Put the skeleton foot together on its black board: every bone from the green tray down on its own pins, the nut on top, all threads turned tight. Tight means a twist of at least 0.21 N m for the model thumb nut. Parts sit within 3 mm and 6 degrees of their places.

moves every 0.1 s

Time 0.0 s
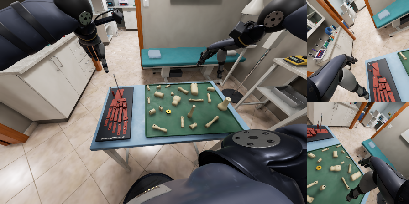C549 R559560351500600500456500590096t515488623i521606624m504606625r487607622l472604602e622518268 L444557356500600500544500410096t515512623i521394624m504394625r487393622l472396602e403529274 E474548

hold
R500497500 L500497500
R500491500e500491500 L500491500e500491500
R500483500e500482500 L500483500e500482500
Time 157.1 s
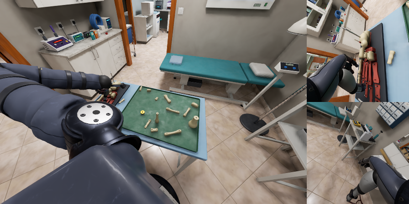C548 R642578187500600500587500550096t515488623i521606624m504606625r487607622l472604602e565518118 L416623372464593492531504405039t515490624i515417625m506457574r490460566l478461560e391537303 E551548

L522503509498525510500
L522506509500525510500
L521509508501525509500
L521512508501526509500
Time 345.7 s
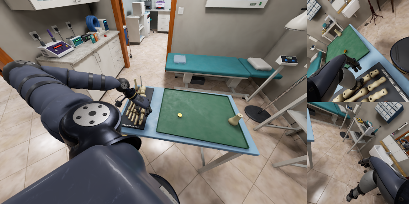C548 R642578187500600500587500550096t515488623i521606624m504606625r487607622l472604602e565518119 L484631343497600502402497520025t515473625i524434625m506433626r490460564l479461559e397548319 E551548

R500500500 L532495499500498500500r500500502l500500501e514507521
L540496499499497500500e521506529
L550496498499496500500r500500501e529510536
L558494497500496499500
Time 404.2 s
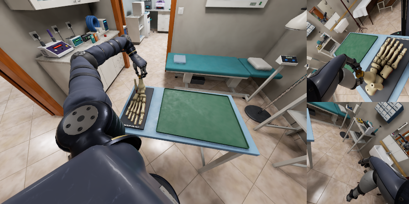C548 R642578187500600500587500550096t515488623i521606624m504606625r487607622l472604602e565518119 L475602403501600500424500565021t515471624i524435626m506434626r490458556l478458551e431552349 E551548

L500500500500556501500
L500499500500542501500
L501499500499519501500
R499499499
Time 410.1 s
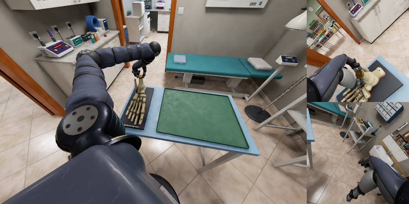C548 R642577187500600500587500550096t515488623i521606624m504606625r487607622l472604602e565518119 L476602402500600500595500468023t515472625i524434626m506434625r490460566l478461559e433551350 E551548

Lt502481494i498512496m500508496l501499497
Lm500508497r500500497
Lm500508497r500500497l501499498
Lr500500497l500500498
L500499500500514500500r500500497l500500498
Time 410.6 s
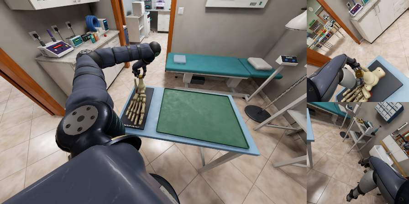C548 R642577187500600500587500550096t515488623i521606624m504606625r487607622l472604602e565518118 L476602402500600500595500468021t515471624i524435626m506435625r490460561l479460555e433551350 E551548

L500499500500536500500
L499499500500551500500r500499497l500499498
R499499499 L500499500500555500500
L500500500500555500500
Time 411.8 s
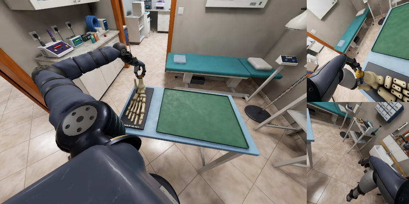C548 R642578187500600500587500550096t515488623i521606624m504606625r487607622l472604602e565518118 L475602402499600500425499434021t515471624i524435626m506435625r490457556l478458551e404556328 E551548

L499500500500544499500
L499500500500547500500
L500500500500551500500
L500500500499554500500
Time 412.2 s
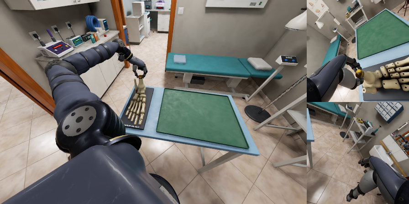C548 R642578187500600500587500550096t515488623i521606624m504606625r487607622l472604602e565518119 L475602403500600500400500497021t516471624i524435626m506435625r490457556l478458551e412554337 E551548

L500500500499555500500
L500500500500556501500
L500500500500556501500e558492529
L500500500500556501500
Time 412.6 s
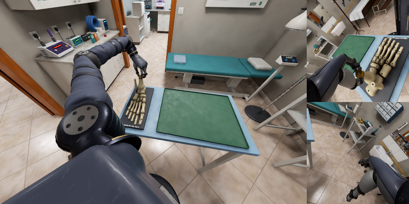C548 R642578187500600500587500550096t515488623i521606624m504606625r487607622l472604602e565518118 L476602403501600500423500563021t516471624i524435626m506435625r490457556l478458551e434551351 E551548

L500499500500552501500t500482494
L500499500500533501500e532495509
L500499500
L500499500500503501500
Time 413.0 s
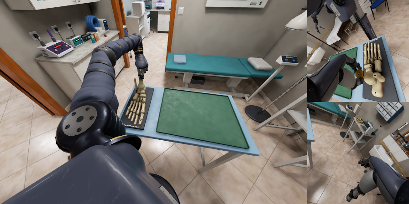C548 R642578187500600500587500550096t515488623i521606624m504606625r487607622l472604602e565518118 L476602403501600500471500596021t516471624i524434626m506435625r490457556l478458551e447549355 E551548

hold
L500499500
hold
R500500499
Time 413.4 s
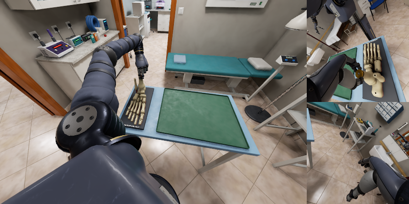C548 R642577187500600500587500550096t515488623i521606624m504606625r487607622l472604602e565518118 L476602403501600500473500596021t516471624i524435626m506435625r490457556l478458551e448549355 E551548

Lt499491498i499506499m500504499
Lt501500500i500500501m500501500
L500499500t500502500i500499500m500499500
Lt500502500i500497500m500497500
R500500501 Lt500503500i500496499m500496500
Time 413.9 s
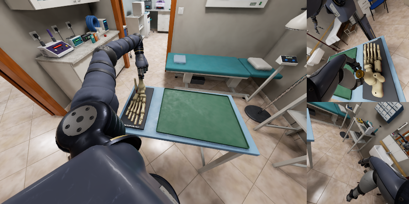C548 R642577187500600500587500550096t515488623i521606624m504606625r487607622l472604602e565518118 L476602403500600500473500596026t516473625i524432626m506433626r490457556l478458551e448549355 E551548

L499500500t500503500
Lr500501502l500501501
Lt499501500r500502504l501502503
L500500500500487501500i499501500r500503505l501502505
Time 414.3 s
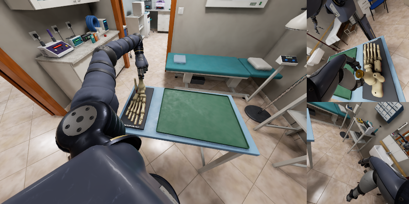C548 R642577187500600500587500550096t515488623i521606624m504606625r487607622l472604602e565518119 L476602403500600500473500596031t516476625i524429626m506430626r490458557l478459552e448549355 E551548

L500500500500466501500r500501506
L498500499500450500500
L497500499500445499500r500500504l500500502
L498499499500444499500r500500502
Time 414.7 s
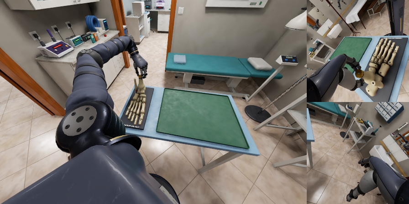C548 R642577187500600500587500550096t515488623i521606624m504606625r487607622l472604602e565518118 L475602403499600500421499561031t515476625i523430626m506430626r490459564l479461556e430551349 E551548

L500499499501444499500r500500502l500500502
R501501499 L502499499501445499500l500500502
L502499499501446499500e461511467
L500499499500449499500
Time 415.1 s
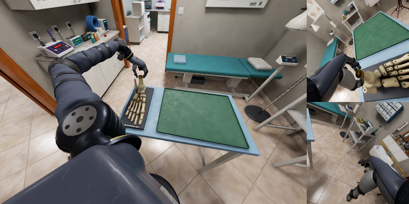C548 R642577187500600500587500550096t515488623i521606624m504606625r487607622l472604602e565518119 L476602403499600500401499485031t515476625i523430626m506430626r490459566l478461559e411555336 E551548

L499499499501453499500
L500500500501456500500e485502482
R501500501 L501500500501457500500
L502500500500458499500
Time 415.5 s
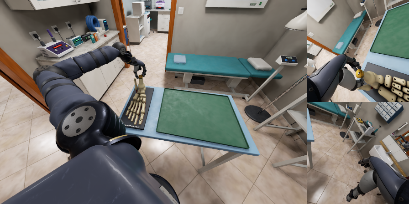C548 R642578187500600500587500550096t515488623i521606624m504606625r487607622l472604602e565518119 L475602403499600500432499427031t515476625i523430626m506430626r490459566l478461559e404556328 E551548

L501501499500457499500
L501499500500454500500e509500509
L500499500500452500500
L501500501500449500500
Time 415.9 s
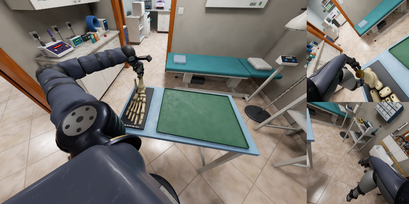C548 R642578187500600500587500550096t515488623i521606624m504606625r487607622l472604602e565518119 L476602402501600500492500400031t515476625i523430626m506430626r490459566l478461559e407556331 E551548

L501501500500446501500
L501500501500444501500
L501500501499444501500
L500500500499444501500
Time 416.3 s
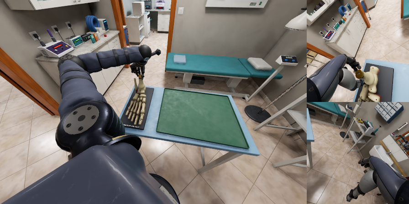C548 R642578187500600500587500550096t515488623i521606624m504606625r487607622l472604602e565518119 L476602403501600501566500425031t515476625i523430626m506430626r490459566l478461559e421553344 E551548

L500500499499447501500
L501500499499465501500
L500500499499486501500
L499500499
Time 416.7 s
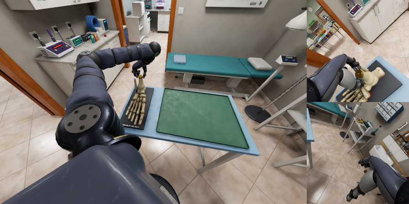C548 R642578187500600500587500550096t515488623i521606624m504606625r487607622l472604602e565518118 L476602402500600501595500468031t515476625i523430626m506430626r490459566l478461559e432552350 E551548

hold
R499500499 L501500500
hold
L500500500t500494500i500506500m501506500
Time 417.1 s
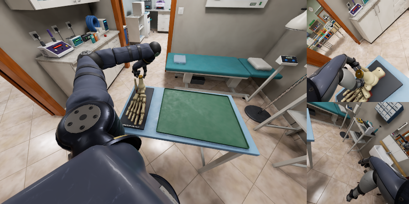C548 R642578187500600500587500550096t515488623i521606624m504606625r487607622l472604602e565518119 L476602403500600500595500468031t515476625i523430626m506430626r490459566l478461559e433553350 E551548

hold
Lt500494500i500506500m500506500
Lt500497499i500503499m500502499
Lt501490497i500505498m500505497r500500499l501500499
R501500500 Lt501484495i499508497m500507496r500500497l501500497
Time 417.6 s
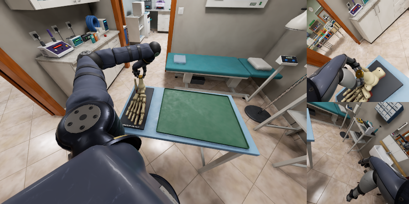C548 R642578187500600500587500550096t515488623i521606624m504606625r487607622l472604602e565518118 L476602403500600500595500468024t515473625i524434626m506434626r490459566l478461559e433553350 E551548

Lt502482494i499509497m499508496
R500500500 Li498509497m499508497r500500497
L500500500500510500500r500500497l500500498
L500499500500530500500i498510498l500500498
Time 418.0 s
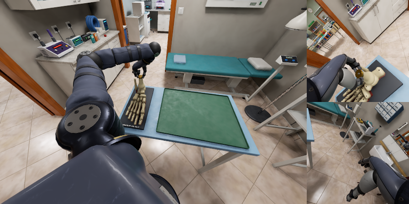C548 R642578187500600500587500550096t515488623i521606624m504606625r487607622l472604602e565518118 L476602402500600500593500462021t515471624i524434625m506435625r490460562l479461556e432553350 E551548

L499499500500545499500r500500497l500499498
L499499500500551499500
L500500500500552500500t501483495i499510497r500499497l500499498
Re500500500 L500500500500552500500e463506471
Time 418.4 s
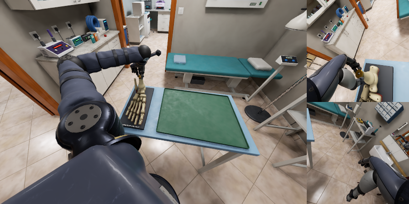C548 R642578187500600500587500550096t515488623i521606624m504606625r487607622l472604602e565518119 L476602403500600500554500416021t516472624i523435626m505436625r490460559l479460554e417553340 E551548

L500500499500552500500
L500500499500552499500m501506498r500499498l500499498
L499500500500551499500
L499499500500547499500
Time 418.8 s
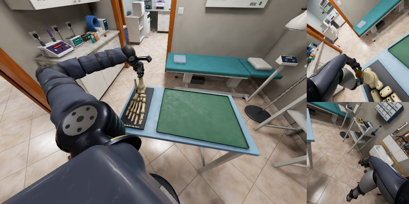C548 R642578187500600500587500550096t515488623i521606624m504606625r487607622l472604602e565518118 L476602402499600500471500404021t516471624i524435626m506436625r490458556l478459551e405556329 E551548

L500499500500544499500t500483495r499499499
L500500500499543499500e500505499
L499500500499543499500
L500499500500533499500
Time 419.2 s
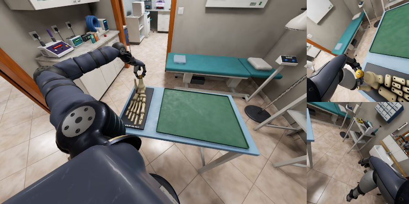C548 R642578187500600500587500550096t515488623i521606624m504606625r487607622l472604602e565518118 L475602402499600500424499435021t515471624i524435626m507435625r490457556l478458551e405557329 E551548

hold
L500499500500504500500
hold
hold
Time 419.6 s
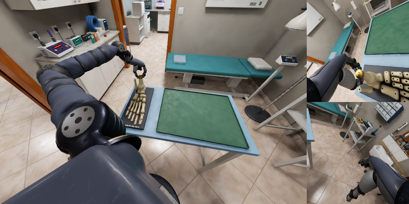C548 R642578187500600500587500550096t515488623i521606624m504606625r487607622l472604602e565518118 L475602403500600500412500453022t515471624i524435626m507435625r490457556l478458551e406557330 E551548

hold
hold
hold
L499498499
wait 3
Lt500488497i499508498m500505498
Lt500497499i500502499m500502499
Lt500501500i500499500m500499500
Lt500502500i500498500m500498500
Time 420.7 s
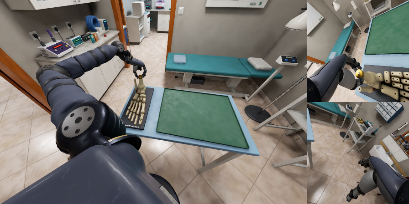C548 R642578187500600500587500550096t515488623i521606624m504606625r487607622l472604602e565518118 L475602402500600500412500453023t515472624i524433626m507434625r490457556l478458551e405557330 E551548

Lt500503500i500497500m500497500
Lt500503500m500497500
hold
hold
